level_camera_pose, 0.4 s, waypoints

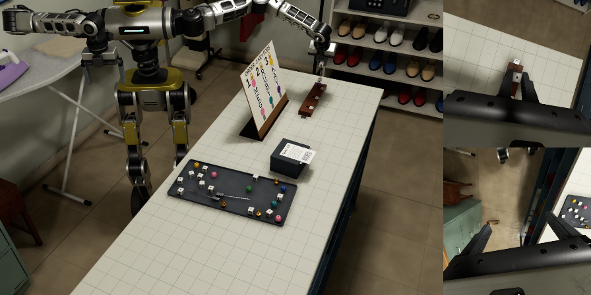R -438 781 1320, 0 100 0, 100 0 -2, 110. L 413 954 1712, 17 88 44, 93 0 -37, 17. Base. Camera 1113, -2 64 77, 100 4 0
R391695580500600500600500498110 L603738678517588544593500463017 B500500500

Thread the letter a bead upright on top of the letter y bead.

L603745678517588543593500463011
